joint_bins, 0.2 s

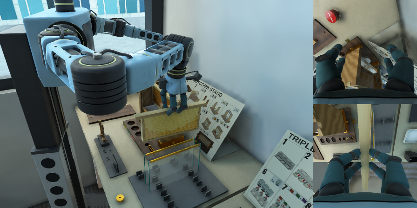R joints 87 69 -88 123 -85 84 -48, 392 -220 346, -2 15 -99, 21 -97 -15, 14, tips 19 -15 129, 19 15 130, -19 15 130, -19 -15 130. L joints 64 62 -78 79 -84 78 -5, 485 351 221, -8 -25 -97, 95 -31 0, 100, tips 19 58 131, 19 -58 131, -19 -58 131, -19 58 132. Torso joints 861. Base. Camera 242 -854 717, 13 87 -48, 99 -15 0

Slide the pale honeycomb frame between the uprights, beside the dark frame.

138 98 131 134 128 129 213 0 128 128 128 128 128 128 128 128 128 128 128 128 128 128 128 128 128 128 128 229 128 128 128 128 128 128 128 128 128 128 128 128 128 128 128 128
